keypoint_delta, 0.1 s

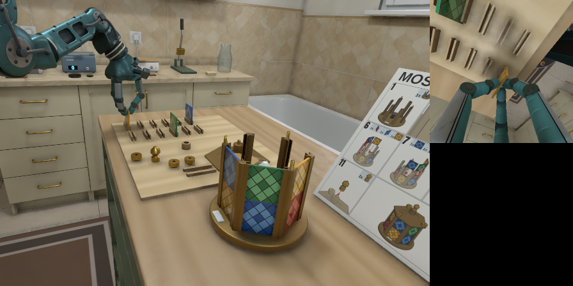R -250 257 821, 0 100 0, -90 0 -43, 7, tips 0 -13 153, 8 5 153, -11 6 153. Base. Camera 324, 3 39 92, 100 -7 0

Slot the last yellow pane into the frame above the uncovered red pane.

R500500500494500497506500503t500515493i487492491m516491490 B500500500
